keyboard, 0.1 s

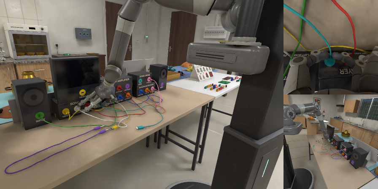R -249 401 923, -38 89 25, -69 -10 -71, 9, tips 0 -18 158, 30 129 153, 0 14 158, -30 123 159. Base. Camera 437, 1 32 95, 100 -4 0

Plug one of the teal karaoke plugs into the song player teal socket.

> z4 index 0 1 -1 middle 0 1 1
